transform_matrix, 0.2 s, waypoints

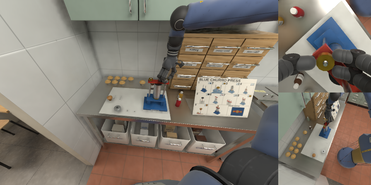R 637 -353 266, -1 0 -100, -42 91 0, 25, tips 0 -25 157, 15 21 159, -15 23 160. Base. Head -14 40. Camera 138 -28 632, 74 -18 -65, -24 -97 0
matrix: -0.909 -0.417 -0.007 0.637 -0.417 0.909 -0.002 -0.353 0.007 0.001 -1.000 0.266; gripper: 0.025; thumb: 0.000 -0.025 0.157; index: 0.015 0.021 0.159; middle: -0.015 0.023 0.160
base: 0.000 0.000 0.000
head: -0.244 0.698

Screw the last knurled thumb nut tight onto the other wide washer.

matrix: -0.909 -0.418 -0.007 0.638 -0.418 0.909 -0.002 -0.353 0.007 0.001 -1.000 0.287; gripper: 0.031; thumb: 0.000 -0.029 0.158; index: 0.015 0.030 0.159; middle: -0.015 0.028 0.160
